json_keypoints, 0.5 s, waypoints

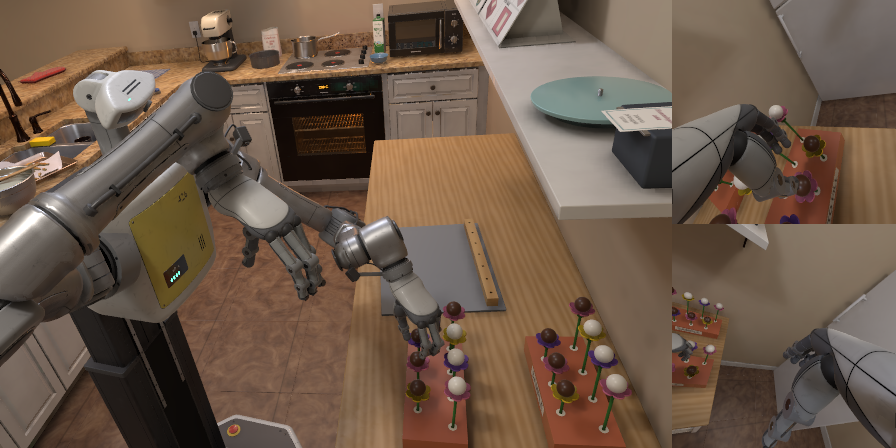R 464 -199 1348, 0 0 -100, 95 -32 0, 104, tips 9 -10 133, 25 112 135, 7 113 135, -11 113 131. L 610 32 995, 0 0 -100, -80 60 0, 43, tips 14 -21 134, 26 -80 135, 6 -80 136, -11 -44 71. Base. Camera 754 -713 1776, -31 79 -53, 95 30 -11
{"right": {"points": [463.5, -198.6, 1468.0, 405.3, -178.9, 1347.8, 522.4, -218.8, 1348.2], "thumb": [8.8, -10.0, 133.1], "index": [24.9, 112.3, 134.9], "middle": [6.5, 112.7, 135.3], "ring": [-11.4, 113.1, 131.3]}, "left": {"points": [609.4, 31.4, 1114.9, 584.7, 50.3, 994.9, 635.0, 12.9, 995.0], "thumb": [13.8, -21.4, 134.1], "index": [25.7, -80.2, 135.1], "middle": [6.3, -80.4, 135.7], "ring": [-10.9, -43.9, 70.8]}, "base": [0.0, 0.0, 0.000]}

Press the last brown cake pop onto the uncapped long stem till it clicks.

{"right": {"points": [464.1, -200.0, 1467.7, 405.7, -180.1, 1347.5, 522.8, -220.0, 1347.8], "thumb": [8.8, -9.9, 133.1], "index": [24.9, 112.2, 134.9]}, "left": {"points": [619.8, -21.0, 1086.7, 594.8, -2.0, 966.6, 645.4, -39.7, 966.7], "thumb": [14.1, -21.4, 134.2], "ring": [-11.0, -43.8, 70.5]}}
